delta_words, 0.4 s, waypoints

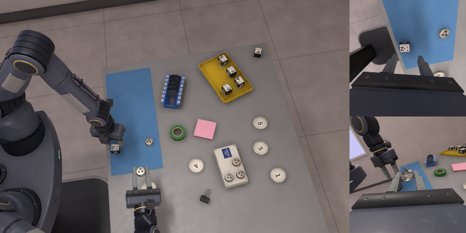R -199 1181 445, -13 0 99, 96 25 13, 31. L -316 1235 581, 0 100 0, 98 0 -20, 51. Base. Camera 1326, -6 87 48, 100 7 0

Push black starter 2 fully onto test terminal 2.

R right 0 tipaway 0 close 13 L left 9 down 26 away 8 ccw 9 B500500500
